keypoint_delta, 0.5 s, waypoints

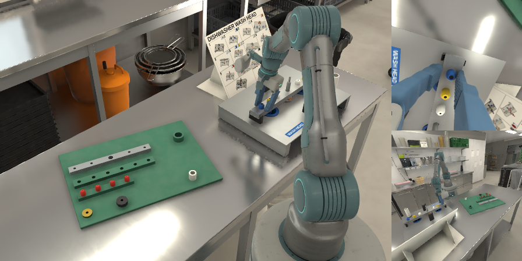R 250 909 1253, -9 99 9, -69 -13 71, 33. Base. Camera 1041, 0 64 77, 100 -1 0

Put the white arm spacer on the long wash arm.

R460455464506500494500501501 B500500500
